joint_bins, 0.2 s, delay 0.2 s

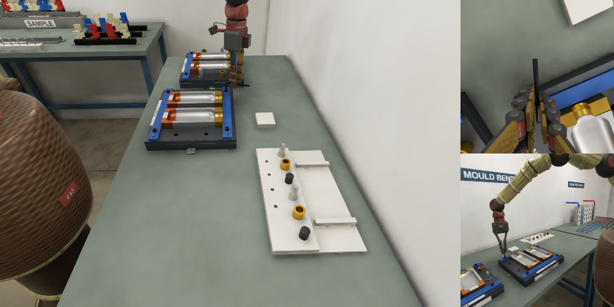R joints -42 48 17 65 0 51 58, 569 492 87, -2 -2 -100, -27 -96 3, 4. Torso joints 322. Camera 629 -333 481, -7 74 -67, 100 9 -1

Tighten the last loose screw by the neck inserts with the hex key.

128 128 128 128 128 128 128 30 128
